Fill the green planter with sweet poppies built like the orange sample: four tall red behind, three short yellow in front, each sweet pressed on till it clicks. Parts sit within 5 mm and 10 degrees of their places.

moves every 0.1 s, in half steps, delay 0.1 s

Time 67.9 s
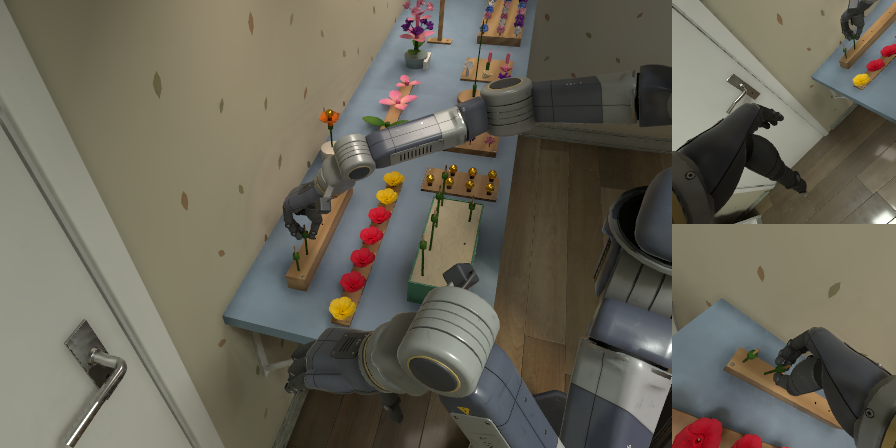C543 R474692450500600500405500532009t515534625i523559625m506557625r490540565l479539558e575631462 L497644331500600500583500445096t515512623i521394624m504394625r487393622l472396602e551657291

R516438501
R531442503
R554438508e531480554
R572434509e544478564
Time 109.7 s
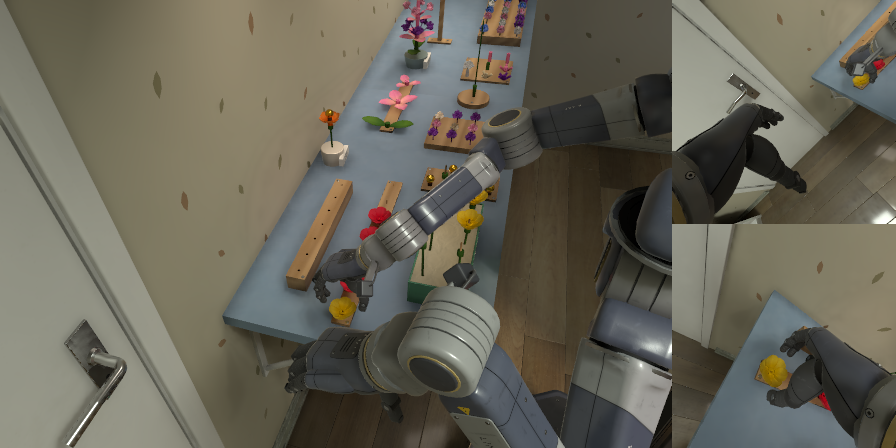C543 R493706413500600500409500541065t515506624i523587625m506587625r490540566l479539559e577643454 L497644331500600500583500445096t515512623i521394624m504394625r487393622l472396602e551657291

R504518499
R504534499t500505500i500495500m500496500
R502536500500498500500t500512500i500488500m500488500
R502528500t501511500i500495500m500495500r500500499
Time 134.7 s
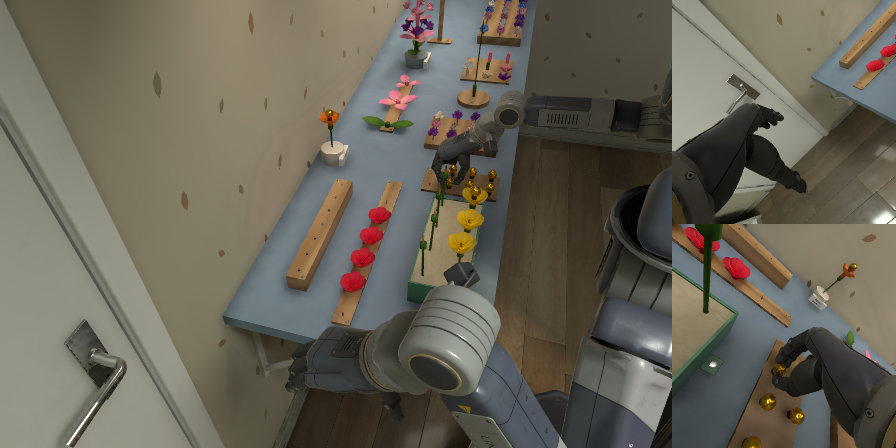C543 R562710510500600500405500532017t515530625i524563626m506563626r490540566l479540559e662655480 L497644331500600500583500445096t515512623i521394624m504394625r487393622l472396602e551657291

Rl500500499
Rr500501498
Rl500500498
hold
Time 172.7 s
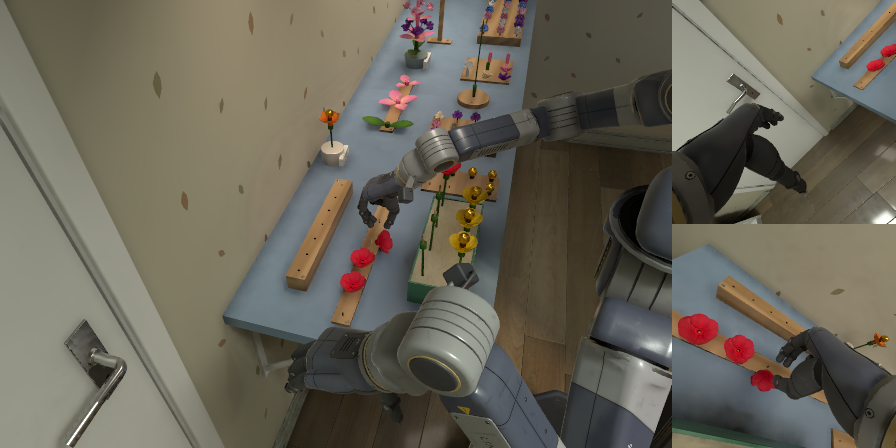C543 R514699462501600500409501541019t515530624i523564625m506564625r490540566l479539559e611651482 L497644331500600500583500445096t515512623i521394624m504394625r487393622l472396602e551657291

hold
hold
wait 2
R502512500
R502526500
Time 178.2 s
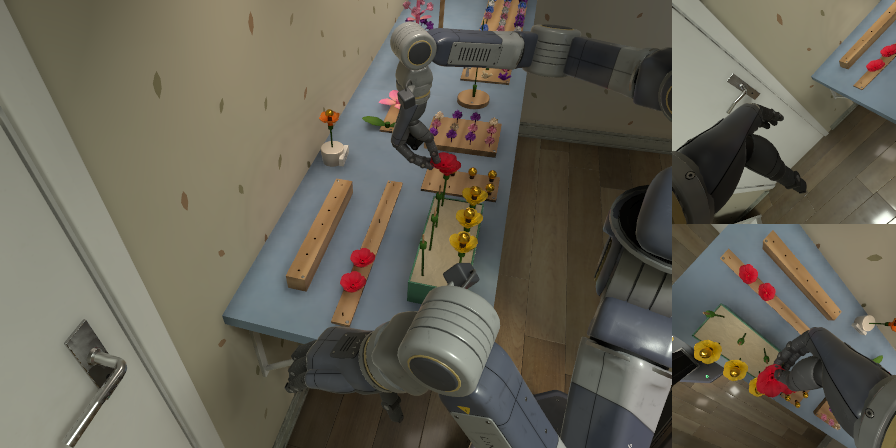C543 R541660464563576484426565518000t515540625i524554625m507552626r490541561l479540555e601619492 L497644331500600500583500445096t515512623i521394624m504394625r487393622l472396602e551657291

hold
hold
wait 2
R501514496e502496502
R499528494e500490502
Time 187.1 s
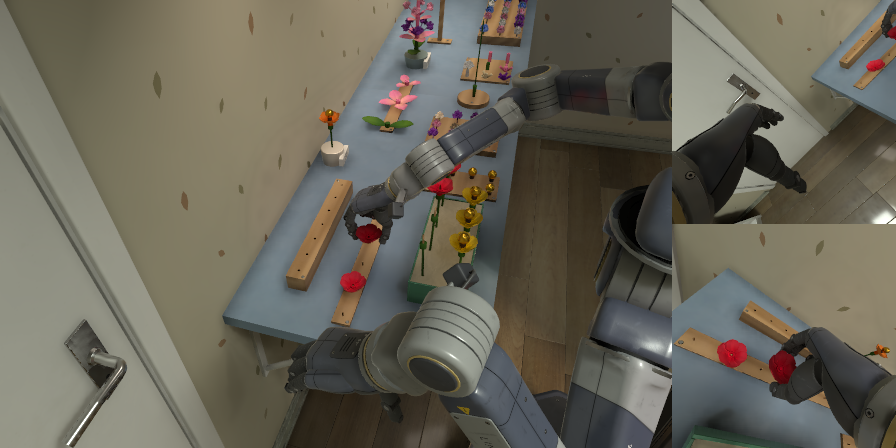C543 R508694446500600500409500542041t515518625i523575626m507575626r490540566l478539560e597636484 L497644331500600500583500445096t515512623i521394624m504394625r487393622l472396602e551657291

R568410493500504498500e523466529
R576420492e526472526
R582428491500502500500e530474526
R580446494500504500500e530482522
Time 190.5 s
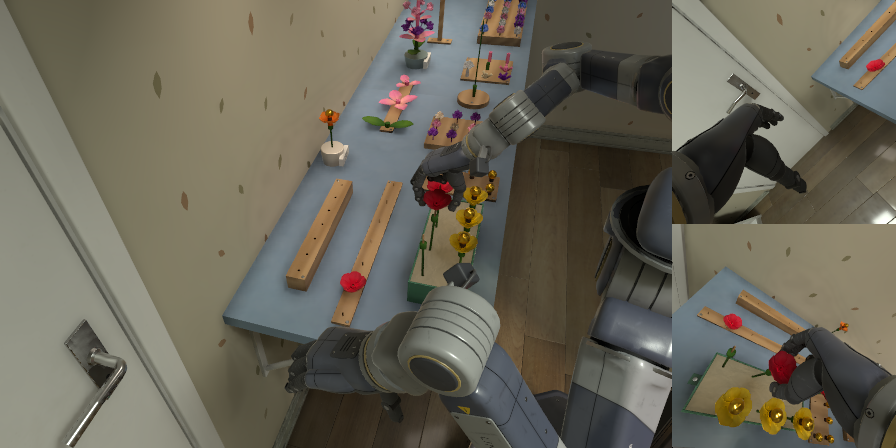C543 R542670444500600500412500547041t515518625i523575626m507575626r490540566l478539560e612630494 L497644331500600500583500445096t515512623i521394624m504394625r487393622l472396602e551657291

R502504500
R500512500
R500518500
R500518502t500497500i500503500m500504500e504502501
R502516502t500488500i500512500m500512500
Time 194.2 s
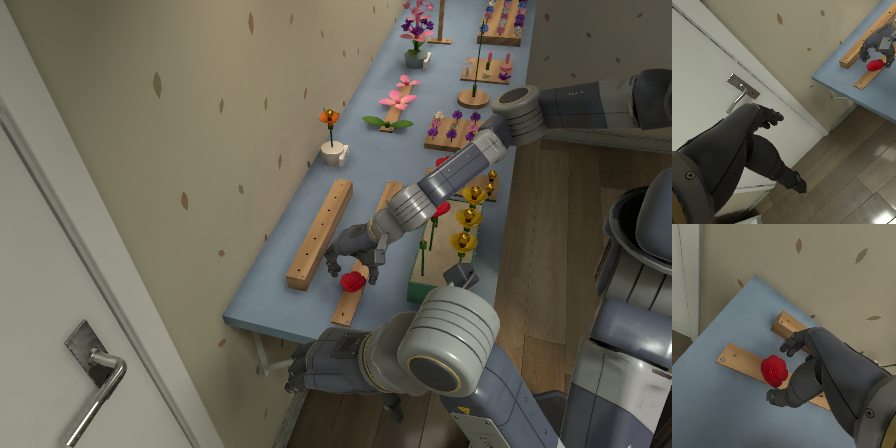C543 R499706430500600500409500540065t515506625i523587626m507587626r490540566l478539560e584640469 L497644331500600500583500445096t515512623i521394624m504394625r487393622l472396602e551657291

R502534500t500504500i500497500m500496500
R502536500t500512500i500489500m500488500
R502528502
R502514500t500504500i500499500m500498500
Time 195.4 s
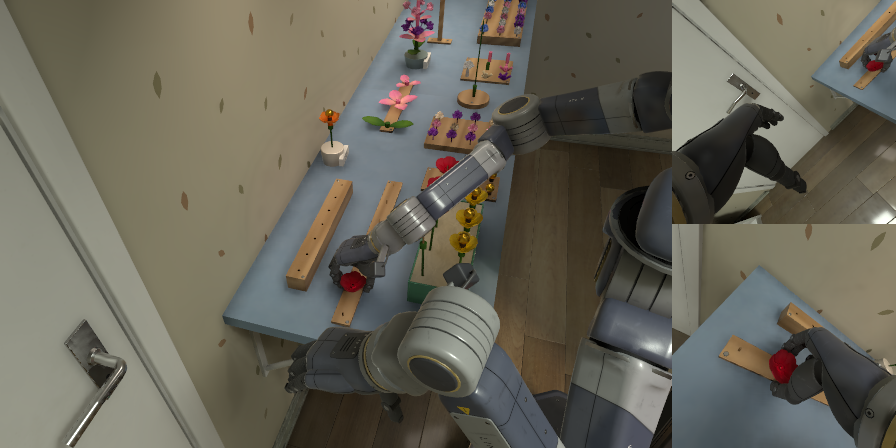C543 R499714430500600500409500540040t515520624i523575625m506575626r490540566l479539560e584644466 L497644331500600500583500445096t515512623i521394624m504394625r487393622l472396602e551657291

Rt500499500
hold
R502494500
R502484500e497488505
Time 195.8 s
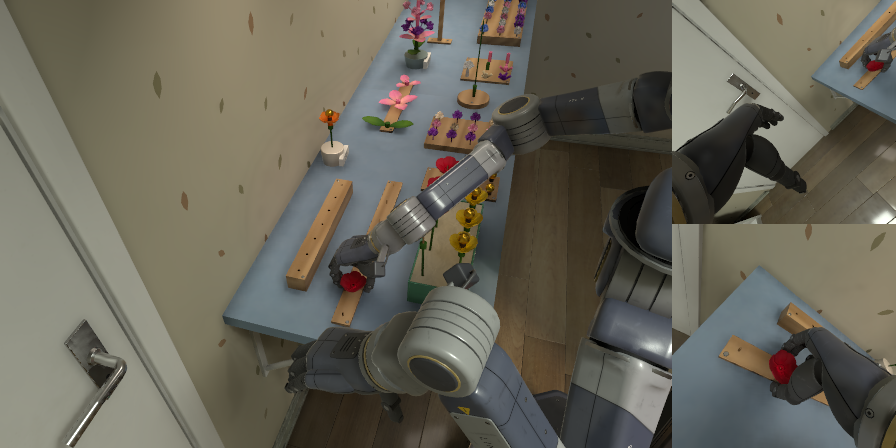C543 R499713430500600500409500540041t515519624i523575625m506575626r490540566l479539560e584644466 L497644331500600500583500445096t515512623i521394624m504394625r487393622l472396602e551657291

R502470502e495482509
R504460501e498482510
R510444500500502500500e498480514
R518424499e501474522
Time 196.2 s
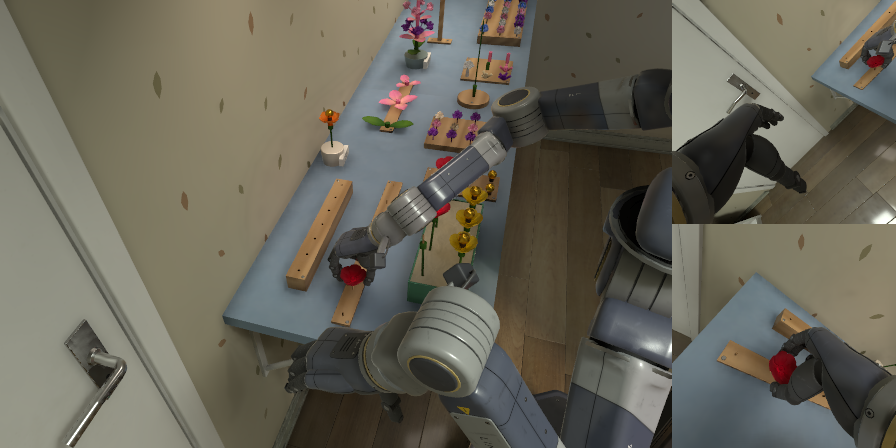C543 R499706430500600500409500541041t515519624i523575625m506575626r490540566l479539560e584641468 L497644331500600500583500445096t515512623i521394624m504394625r487393622l472396602e551657291

R530410497500502500500e504468528
R542404496500504500500e507466529
R554404494e509466529
R562406492500502500500e511466529
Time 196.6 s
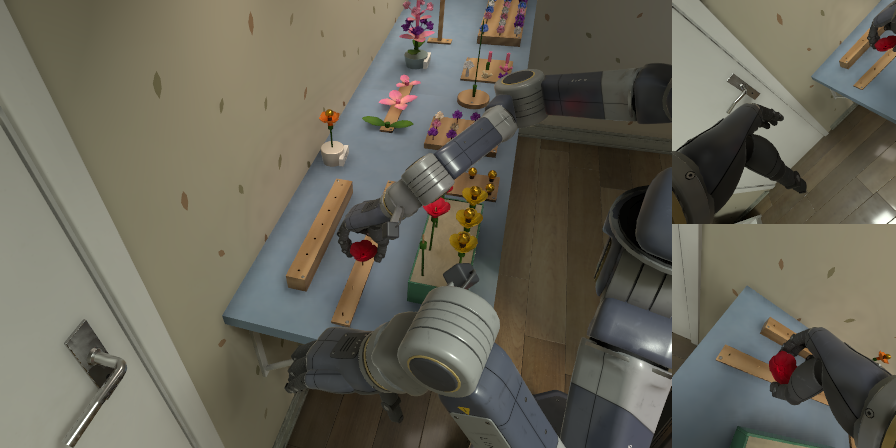C543 R506687429500600500410500543041t515519624i523575625m506575626r490540566l479539560e585634474 L497644331500600500583500445096t515512623i521394624m504394625r487393622l472396602e551657291

R570412493500504500500e512470526
R580422492e514474524
R582434491500502498500e513480518
R578454492500504498500e512488514
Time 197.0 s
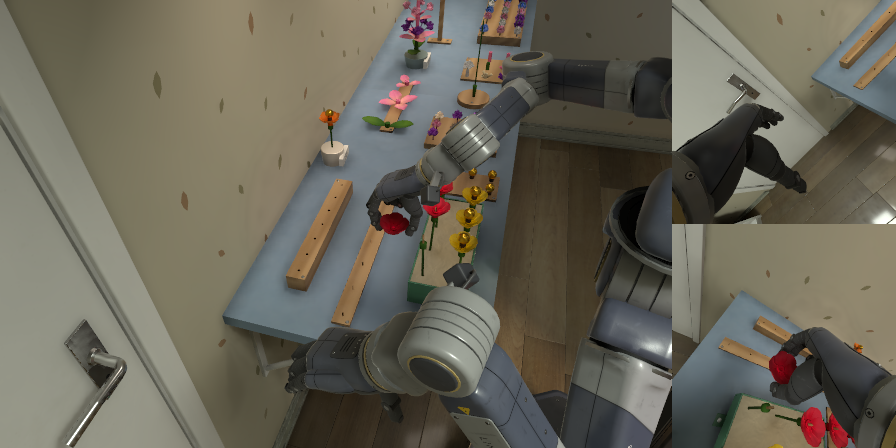C543 R522668427499600500410499545041t515519624i523575625m506575626r490540566l479539560e588628481 L497644331500600500583500445096t515512623i521394624m504394625r487393622l472396602e551657291

R566474494e512494512
R548492495500502498500
R530502495
R516502498
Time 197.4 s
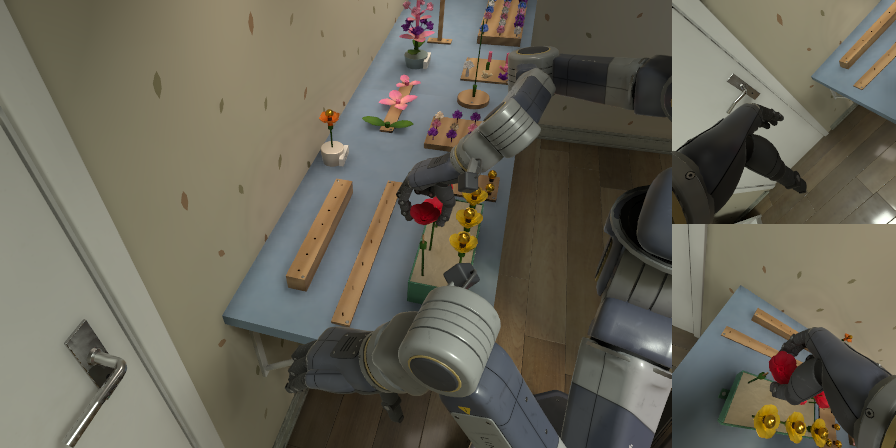C543 R534664426500600500411500546041t515519624i523575625m506575626r490540566l479539560e591626483 L497644331500600500583500445096t515512623i521394624m504394625r487393622l472396602e551657291

hold
R502500500
hold
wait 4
R500508498
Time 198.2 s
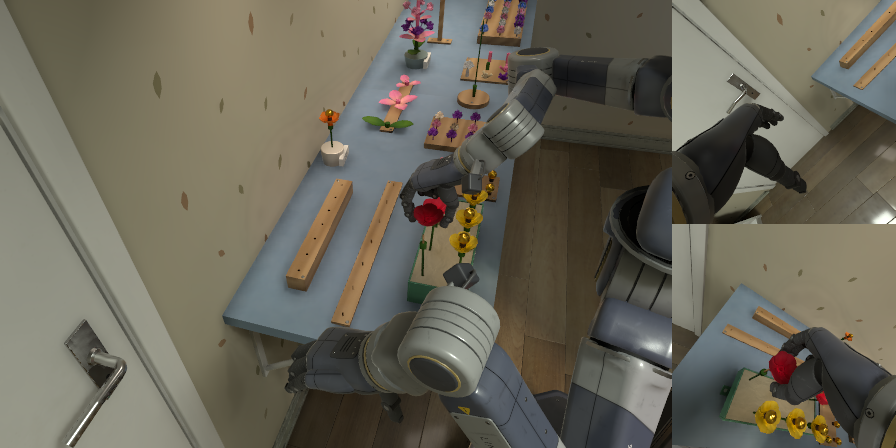C543 R535664426500600500411500547041t515519624i523575625m506575626r490540566l479539560e591627483 L497644331500600500583500445096t515512623i521394624m504394625r487393622l472396602e551657291

R497516496
R495520497
R497518496
R499512496
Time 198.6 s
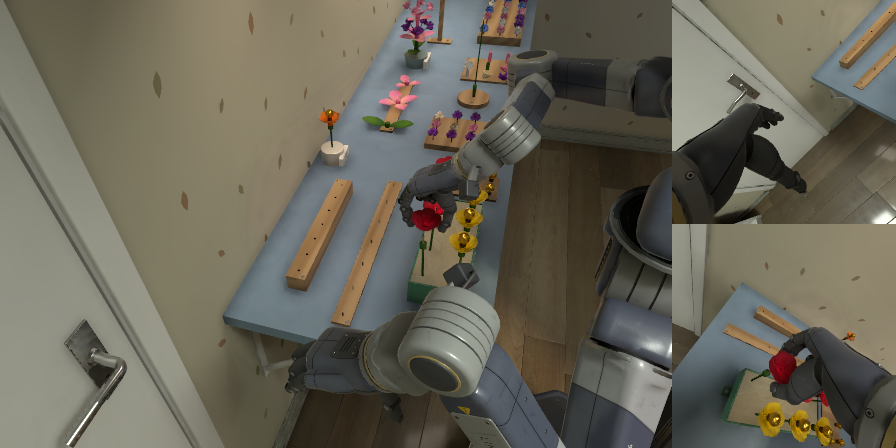C543 R534667425500600500412500547041t515519624i523575625m506575626r490540566l479539560e591628483 L497644331500600500583500445096t515512623i521394624m504394625r487393622l472396602e551657291

R502508500
R502508502
R502508502
hold
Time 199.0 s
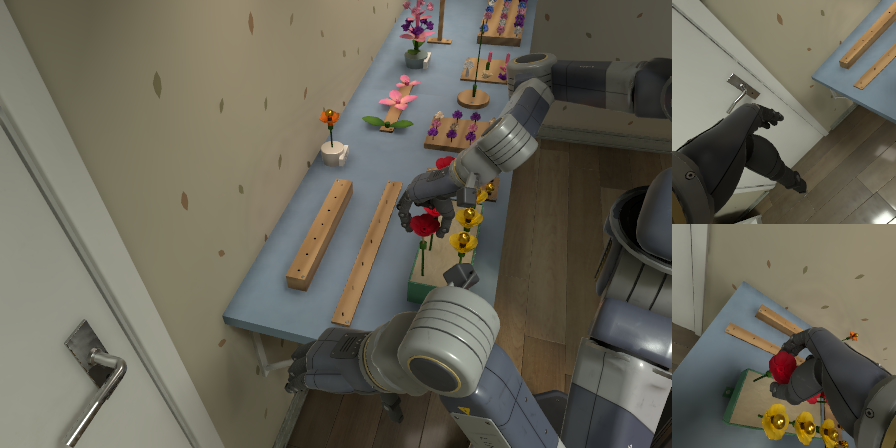C543 R533670425500600500411500546041t515519624i523575625m506575626r490540566l479539560e591630482 L497644331500600500583500445096t515512623i521394624m504394625r487393622l472396602e551657291

hold
hold
R504506501
R504512501
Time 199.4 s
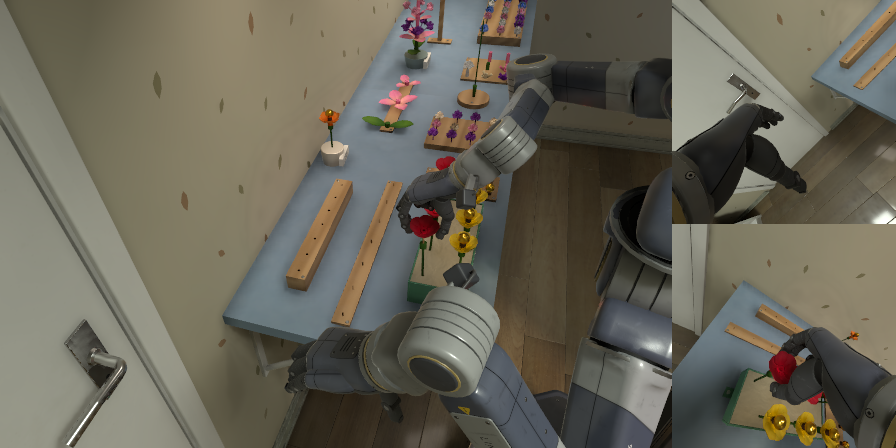C543 R533670425500600500411500547041t515519624i523575625m506575626r490540566l479539560e591630482 L497644331500600500583500445096t515512623i521394624m504394625r487393622l472396602e551657291

R502516502
R502520502t500496500i500504500m500504500e502502500
R502518502t500488500i500512500m500512500
R502510502
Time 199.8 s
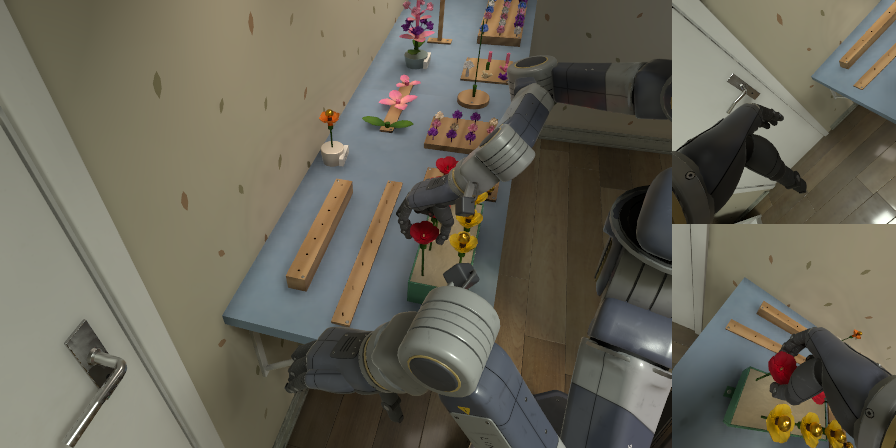C543 R533675425500600500411500546045t515517624i523577625m506577626r490540566l479539560e592631482 L497644331500600500583500445096t515512623i521394624m504394625r487393622l472396602e551657291

R504504501
hold
R502500500
hold
hold
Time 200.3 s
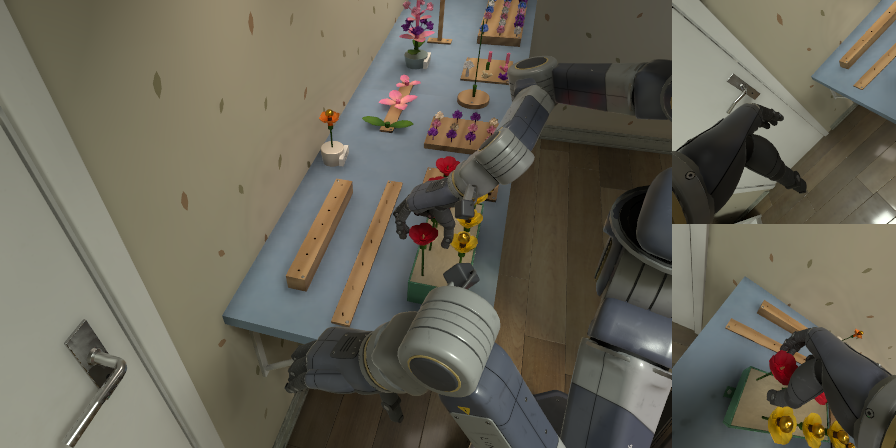C543 R533676425500600500411500547065t515507624i523586625m506587626r490540566l479539560e593632483 L497644331500600500583500445096t515512623i521394624m504394625r487393622l472396602e551657291

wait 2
R504480501
R505460503t500505500i500496500m500496500
R510444511t500513500i500488500m500488500
R520436523t500513500i500488500m500488500e511468521
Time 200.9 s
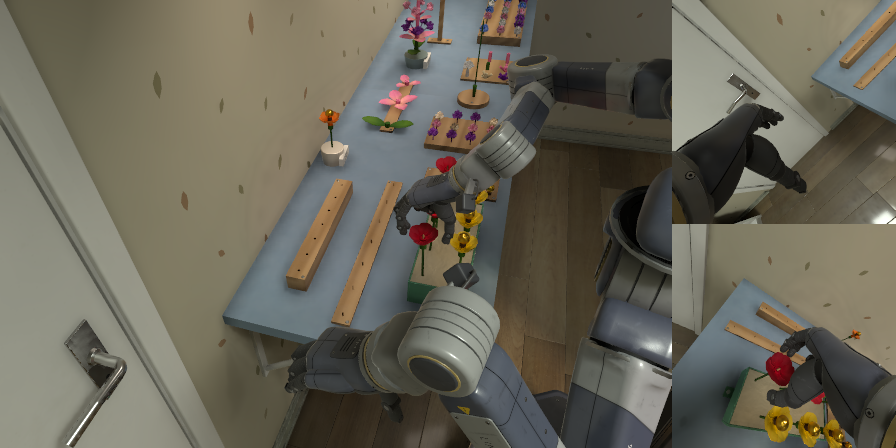C543 R533672425500600500412500547063t515507624i523586625m506586626r490540566l479539560e592630483 L497644331500600500583500445096t515512623i521394624m504394625r487393622l472396602e551657291

R536438549500498500500t500511500i500488500m500487500e541470540
R552450571500496500500t500509500i500495500m500494500e573480553
R562466584500496500500t500502500i500495500m500494500e600492557
R564478587500496500500t500502500i500497500e617502551
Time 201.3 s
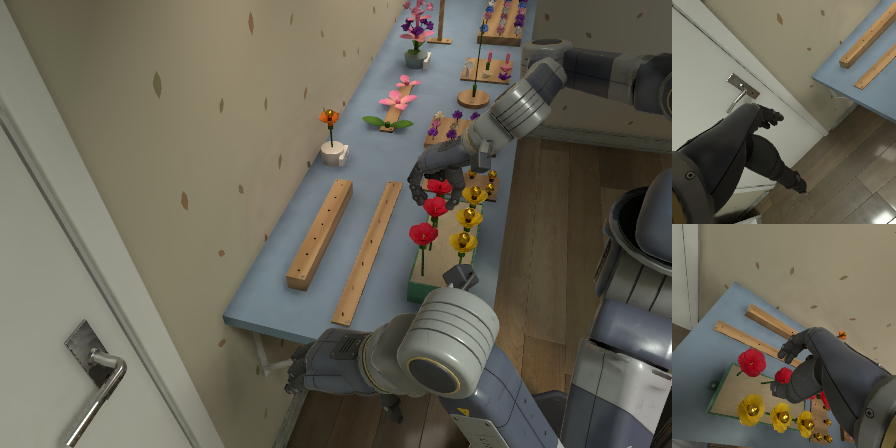C543 R540659435500600500411500545034t515522624i523572625m506571626r490540566l479539560e601625491 L497644330500600500583500445096t515512623i521394624m504394625r487393622l472396602e551657291

R564492589500496500500t500501500m500497499e631510538
R562504587500496500500t501510498i500495499m500495498r500501498l500500498e641516525
R562516587500496500500t500502500i500498500m500499500r500501500l501500500e649522507
R562526587500496500500i500501500m500501500r500500501l500500501e652526488
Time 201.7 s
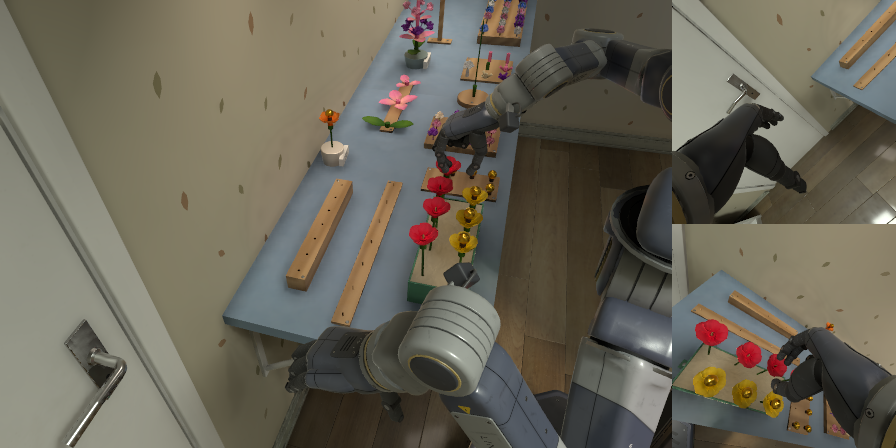C543 R554657455500600500409500542027t515525624i523568625m506567625r490540566l479539559e630627500 L497644331500600500583500445096t515512623i521394624m504394625r487393622l472396602e551657291

R562536585500496500500i500502500m500503501r500500501l500500501e645528469
R559544582500496500500e631528455
R557552578500496500500e615526446
R554560573502496500500e598522442
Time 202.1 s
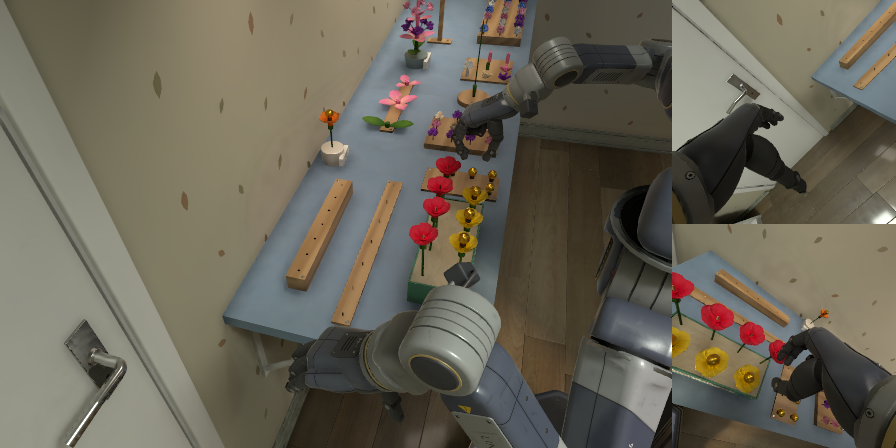C543 R567665474500600500408500539027t515525624i523568625m506568625r490541566l479539560e662633494 L497644331500600500583500445096t515512623i521394624m504394625r487393622l472396602e551657291

R549570567502496500500e578520443
R546576564500496500500
R543580558500496500500
R539584553502496500500
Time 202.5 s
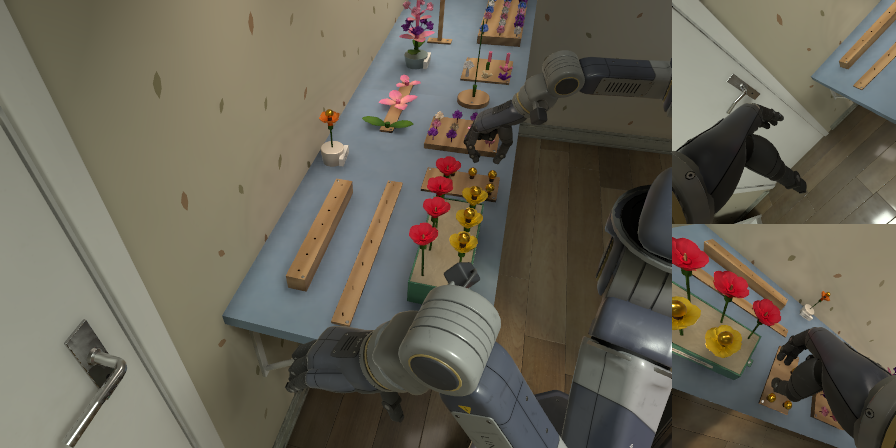C543 R577680489500600500407500536028t515525624i523568625m506568625r490541566l478539560e680637481 L497644331500600500583500445096t515512623i521394624m504394625r487393622l472396602e551657291

R533586545500496500500
R528582538500496500500
R520562527e505506491
R513540516502498500500
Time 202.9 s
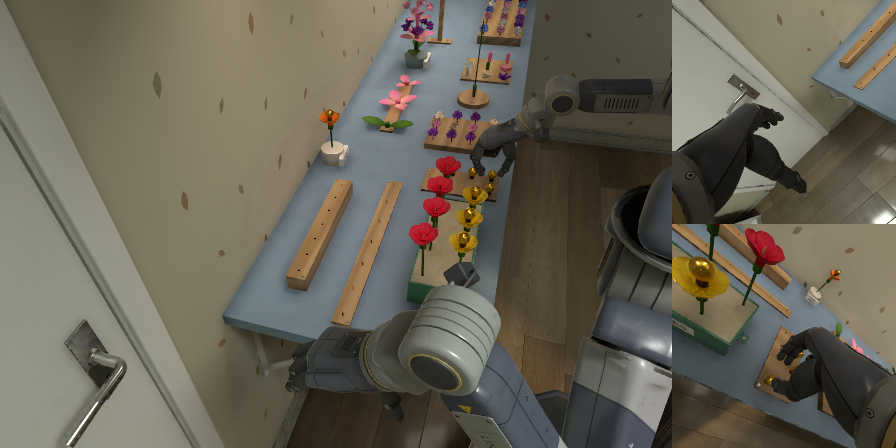C543 R585699499500600499406500533028t515525624i523568625m506568625r490541566l478539560e685641474 L497644331500600500583500445096t515512623i521394624m504394625r487393622l472396602e551657291

R507520507
hold
R502498498
hold
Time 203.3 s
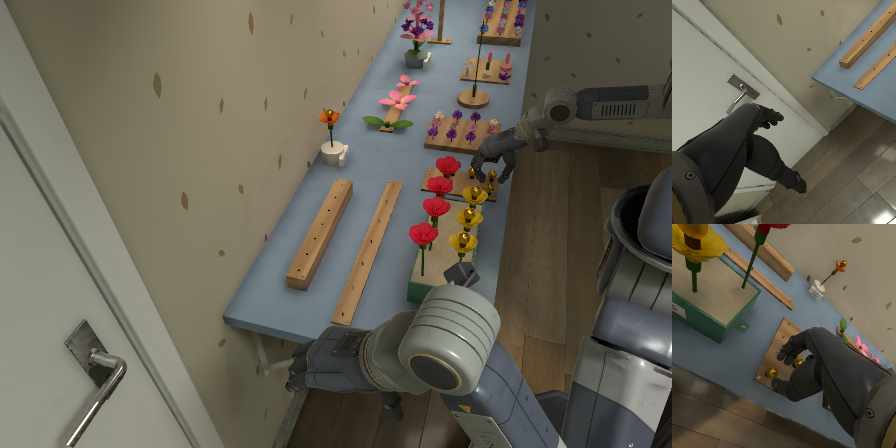C543 R586705502500600500405500532028t515525624i523568625m506568625r490541566l478539560e685642474 L497644331500600500583500445096t515512623i521394624m504394625r487393622l472396602e551657291

hold
hold
hold
R500498498
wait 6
R504512497
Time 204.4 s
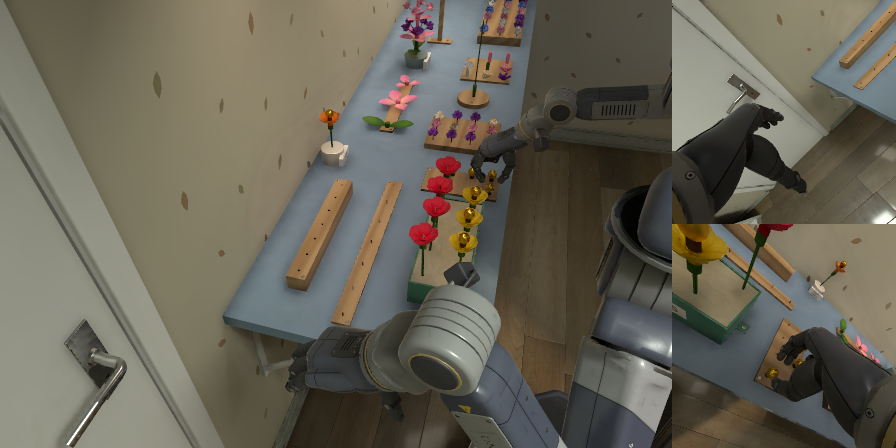C543 R586704502500600500405500533028t515525624i523568625m506568625r490541566l478539560e685642474 L497644331500600500583500445096t515512623i521394624m504394625r487393622l472396602e551657291

R504526497
R502528500
R502522502
R502512500
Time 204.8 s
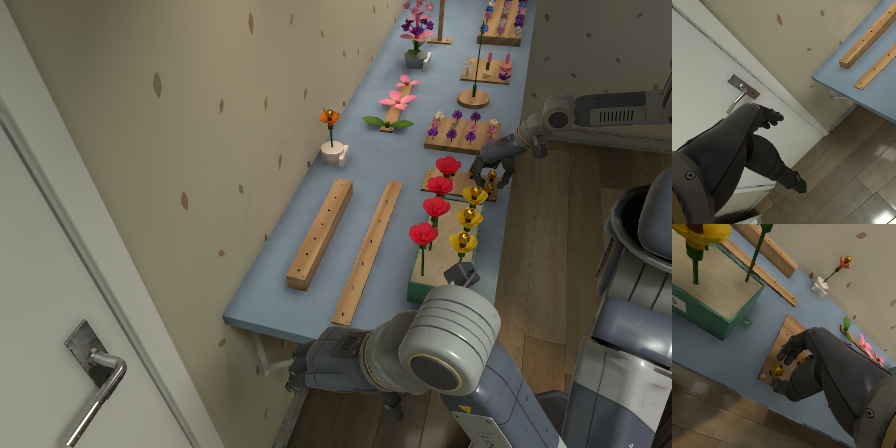C543 R586709502500600500405500533028t515525624i523568625m506568625r490541566l478539560e685644473 L497644331500600500583500445096t515512623i521394624m504394625r487393622l472396602e551657291

hold
hold
Rt500505500i500497500m500496500
Ri500496500m500495500
Rt500505500m500495500
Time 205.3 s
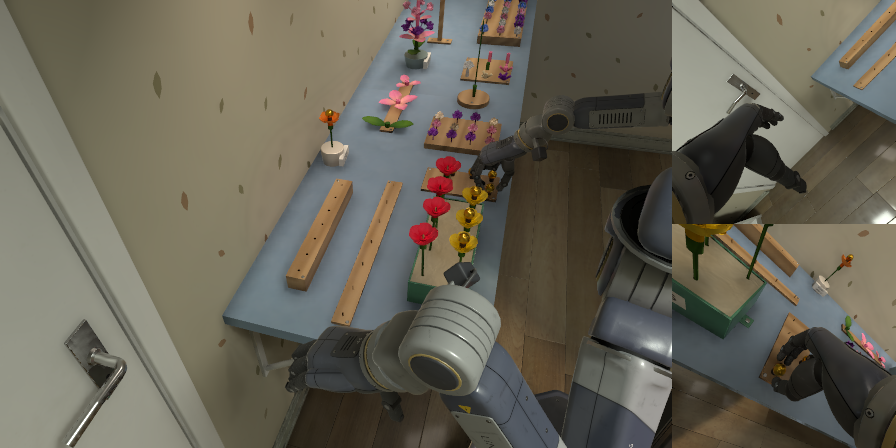C543 R586710502500600500405500533024t515527624i523567625m506567625r490541566l478539560e685644473 L497644331500600500583500445096t515512623i521394624m504394625r487393622l472396602e551657291

Rt500504500i500496500m500495500
Rt500504500i500496500m500495500
Rt500499500m500499500
Rt500503499i500501500m500499499
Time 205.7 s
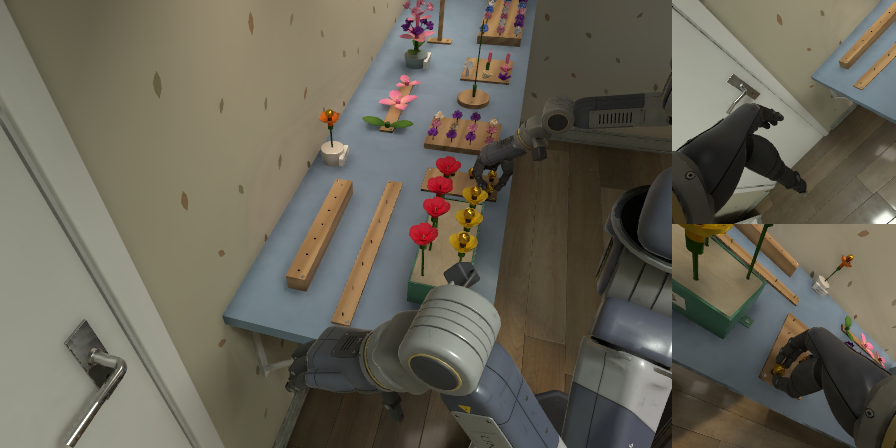C543 R586710502500600500405500533017t515530625i524563625m506562626r490541566l478539560e685644473 L497644331500600500583500445096t515512623i521394624m504394625r487393622l472396602e551657291

Ri500501500m500499499r500500499l500500499
Rr500500498l500500498
hold
Rr500500498
hold
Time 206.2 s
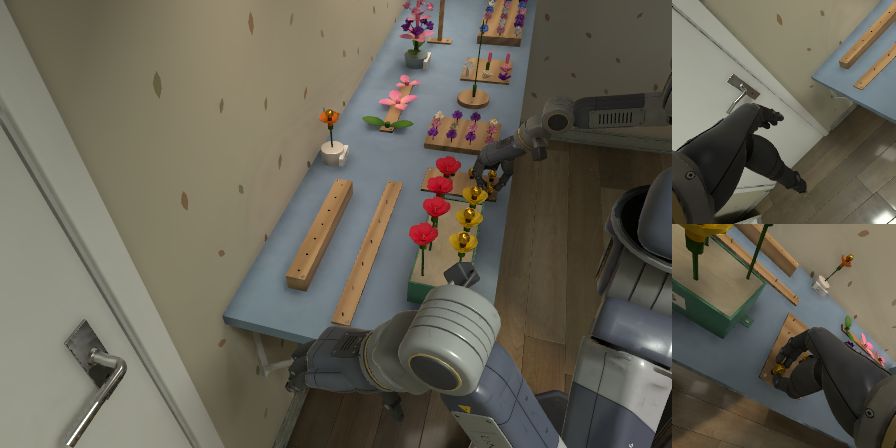C543 R586710502500600500405500533017t515530624i524564625m506562626r490540564l478539558e685644473 L497644331500600500583500445096t515512623i521394624m504394625r487393622l472396602e551657291

hold
R502484498
R500464498
R493440493
R484424488
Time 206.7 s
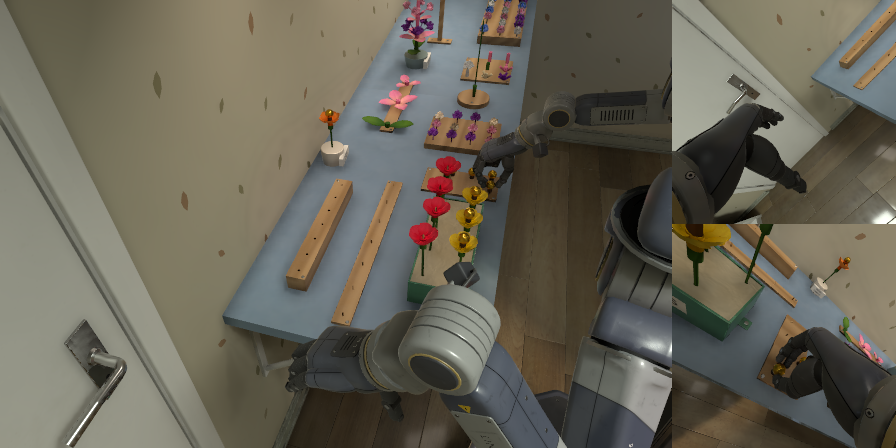C543 R586707501500600500405500533017t515530624i524564625m506562626r490540563l478539558e685643473 L497644331500600500583500445096t515512623i521394624m504394625r487393622l472396602e551657291

R475414482
R466410475e480468540
R459412472
R455416471
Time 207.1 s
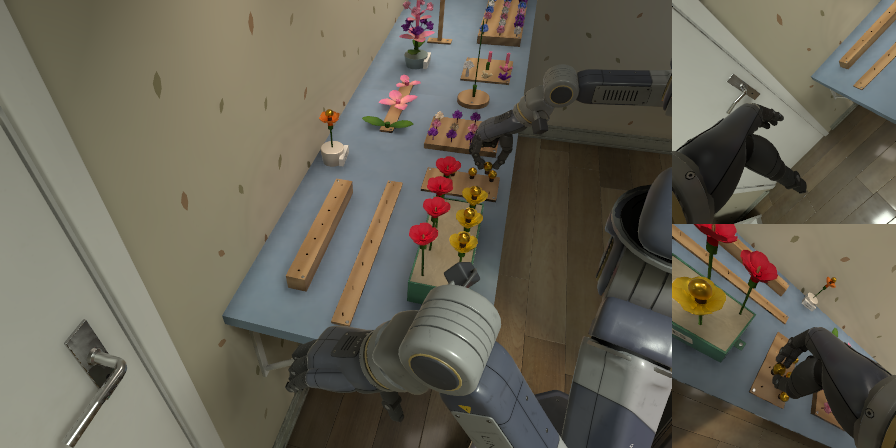C543 R581688498500600500405500533017t515530624i524564625m506562626r490540563l478539558e683637479 L497644331500600500583500445096t515512623i521394624m504394625r487393622l472396602e551657291

R452420467
R448424464e441466552
R443428460e431460553
R439436457
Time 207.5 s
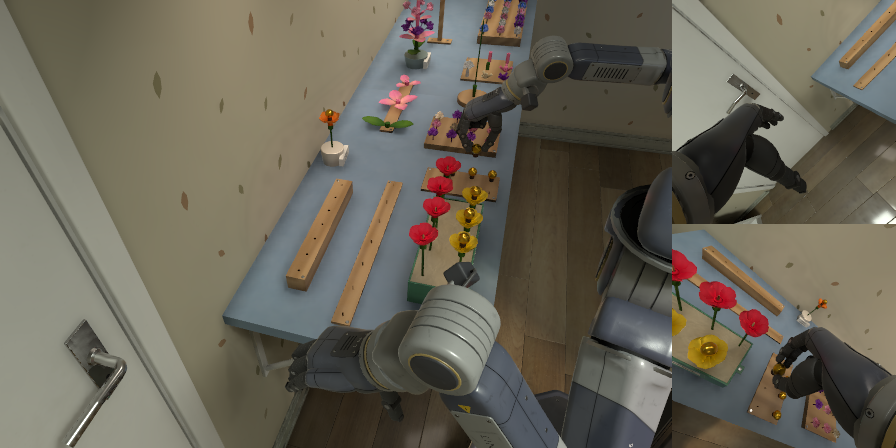C543 R570671491500600500405500533017t515530624i524564625m506562626r490540563l478539558e672631490 L497644331500600500583500445096t515512623i521394624m504394625r487393622l472396602e551657291

R436456455
R439476457
R453494469
R471508480e461498508
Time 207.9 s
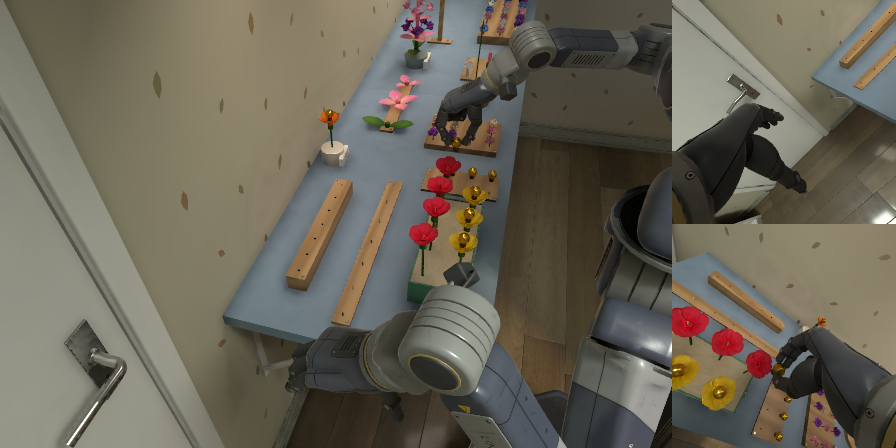C543 R555661481500600500405500533017t515530624i524564625m506562626r490540563l478539558e653625499 L497644331500600500583500445096t515512623i521394624m504394625r487393622l472396602e551657291

R490508489
R500502498
hold
hold
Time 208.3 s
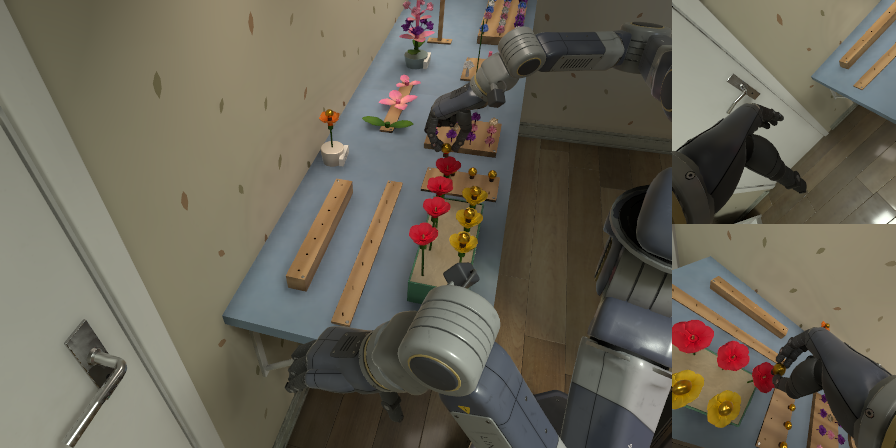C543 R551662478500600500405500533017t515530624i524564625m506562626r490540563l478539558e648625500 L497644331500600500583500445096t515512623i521394624m504394625r487393622l472396602e551657291

hold
hold
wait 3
R506508497498500502500
R509516493496500503500
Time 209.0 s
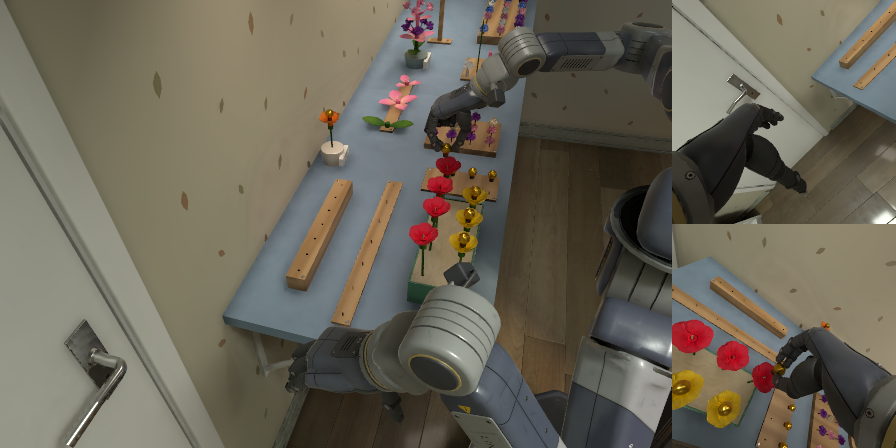C543 R551662479500600500405500533017t515530624i524564625m506562626r490540563l478539558e648625500 L497644331500600500583500445096t515512623i521394624m504394625r487393622l472396602e551657291

R511518492496500503500
R509518495496500503500
R506512497
R504508499
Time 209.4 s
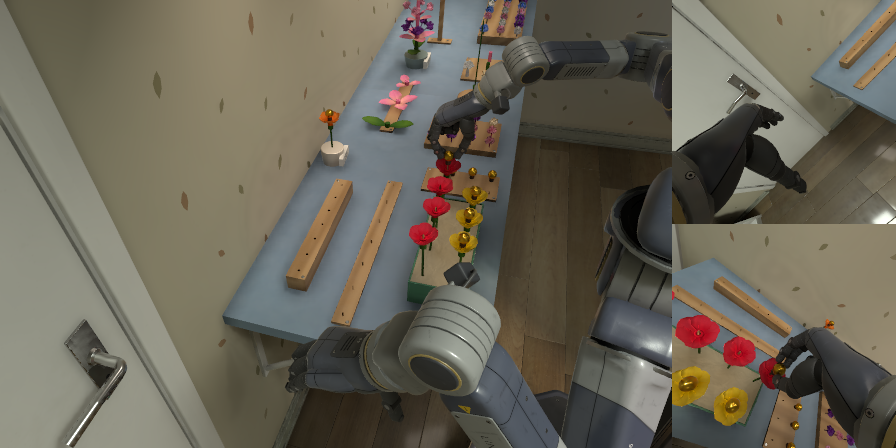C543 R553666477498600497405499533017t515530624i524564625m506562626r490540563l478539558e651629498 L497644331500600500583500445096t515512623i521394624m504394625r487393622l472396602e551657291

R502508500
R502508500
R502504500
hold
